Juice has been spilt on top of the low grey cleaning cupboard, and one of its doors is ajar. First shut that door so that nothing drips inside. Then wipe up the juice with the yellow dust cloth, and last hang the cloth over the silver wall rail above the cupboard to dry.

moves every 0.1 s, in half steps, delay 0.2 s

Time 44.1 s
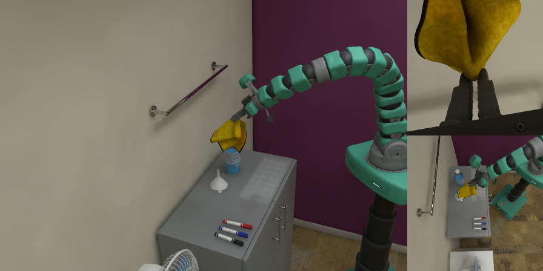C530 R518685610425561526467500406008e622624585

R478388513502500510500
R478388510504500511500
R477392511504498511500
R479396511503498508500
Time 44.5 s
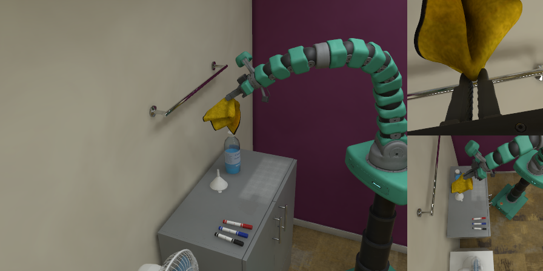C530 R513661613422556527468500405008e624616590

R481410510502500507500
R485432505502500507500
R493460505
hold
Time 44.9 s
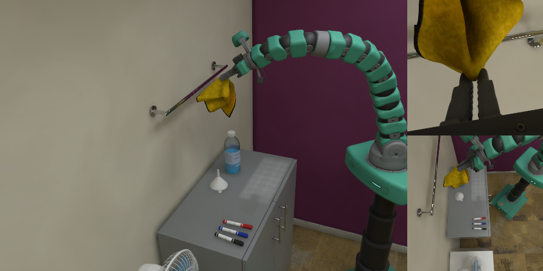C530 R508641615419552527468500405008e622612595

hold
hold
hold
hold
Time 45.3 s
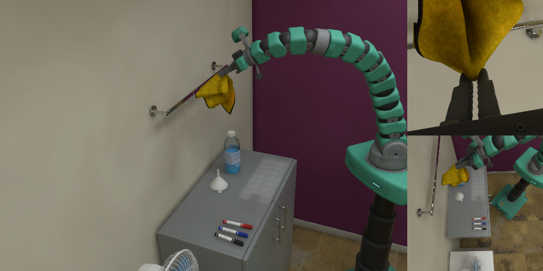C530 R508638615418550527468500405008e621611595

hold
hold
hold
hold
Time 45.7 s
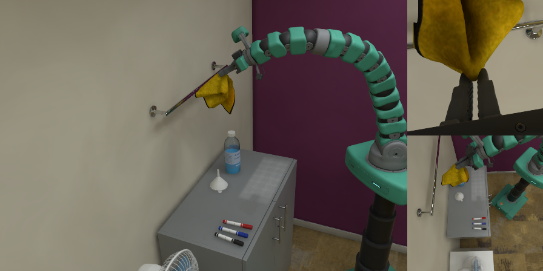C530 R508638615418550527468500405008e621611595

hold
hold
hold
hold
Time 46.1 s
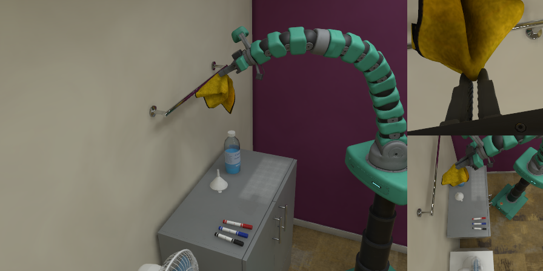C530 R508638615418550527468500405008e621611595

hold
hold
hold
hold
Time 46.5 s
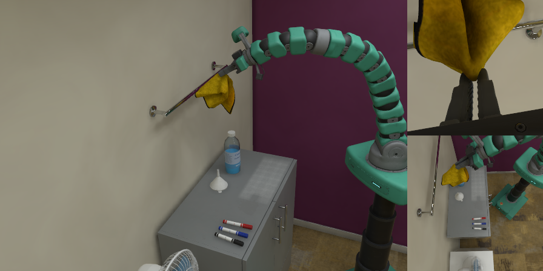C530 R508638615418550527468500405008e621611595

hold
R479486511502500504500
R455476521502500507500
R433472534502498510500
